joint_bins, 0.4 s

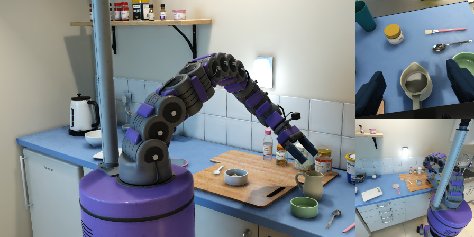R joints 1 21 -19 15 -37 22 -61, 687 9 1078, 31 -70 -64, -92 -40 0, 94. Torso joints 230. Base. Camera -442 -1169 1613, 44 87 -24, 89 -46 -3

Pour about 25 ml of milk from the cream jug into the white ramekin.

135 142 129 116 113 138 140 255 128 128 128 128
